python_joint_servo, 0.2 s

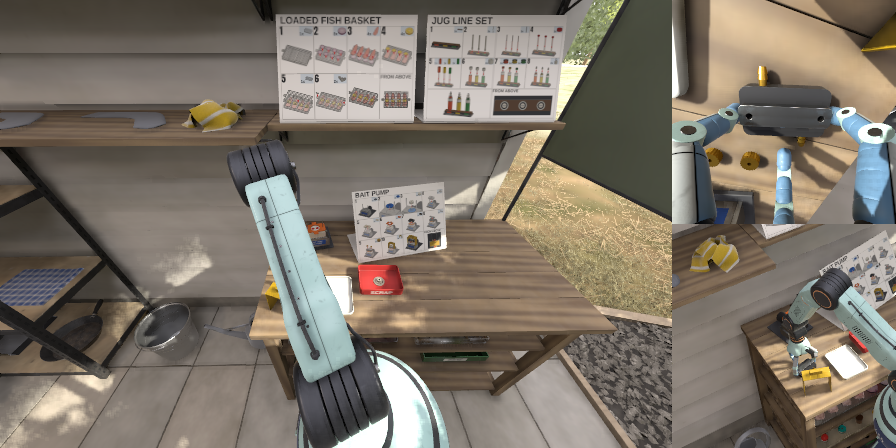R joints 69 40 106 16 32 -69, 145 -462 16, 0 0 -100, 98 -22 0, 78, tips 0 -56 147, 45 31 146, -26 15 144. Torso joints 256. Base. Head -90 38. Camera -26 123 718, 0 -79 -61, -100 0 0
arm.servo_j([1.202, 0.705, 1.846, 0.274, 0.553, -1.209])
arm.gripper.move(0.078)
arm.move_thumb(0.000, -0.056, 0.147)
arm.move_index(0.045, 0.031, 0.146)
arm.move_middle(-0.026, 0.015, 0.144)
torso.move(0.256)
base.move(0.000, 0.000, 0.000)
head.move(-1.567, 0.655)

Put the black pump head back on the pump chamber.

arm.servo_j([1.210, 0.672, 1.843, 0.263, 0.589, -1.202])
arm.gripper.move(0.063)
arm.move_thumb(0.000, -0.039, 0.146)
arm.move_index(0.032, 0.008, 0.143)
arm.move_middle(-0.026, 0.016, 0.143)
